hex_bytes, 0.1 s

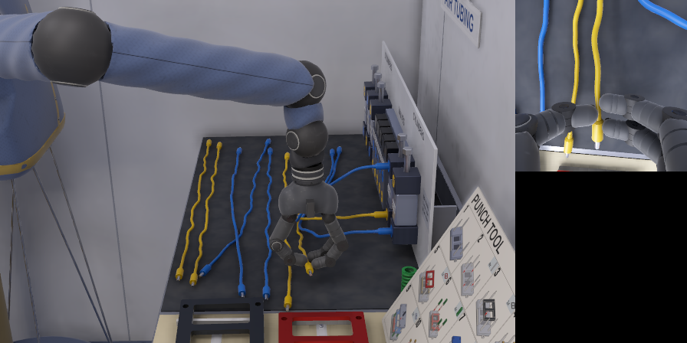R 77 782 1330, 1 100 -4, 100 -1 3, 3, tips 0 -15 159, 15 7 161, -15 13 160. Base. Camera 821, -1 40 92, 100 3 0

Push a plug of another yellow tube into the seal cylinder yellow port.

800800800800800800FFF800800800800800800800800800800800800
